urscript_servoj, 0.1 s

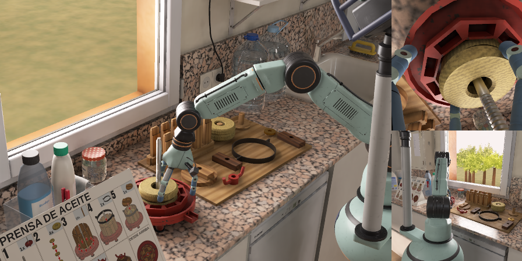R joints -41 42 75 -4 49 0, 487 426 91, 13 12 -98, 72 67 18, 126, tips 0 -69 150, 65 33 148, -64 33 148. Torso joints 306. Base. Camera -508 1570 1060, 55 -70 -45, -77 -64 4
servoj([-0.7116, 0.7377, 1.3003, -0.0717, 0.8498, -0.0008])
rq_move(28)
set_thumb([0.000, -0.069, 0.150])
set_index([0.065, 0.033, 0.148])
set_middle([-0.064, 0.033, 0.148])
set_torso([0.306])
set_base([0.000, 0.000, 0.0000])

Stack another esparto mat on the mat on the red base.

servoj([-0.7103, 0.7398, 1.3059, -0.0704, 0.8403, -0.0018])
rq_move(54)
set_index([0.054, 0.031, 0.150])
set_middle([-0.054, 0.031, 0.150])
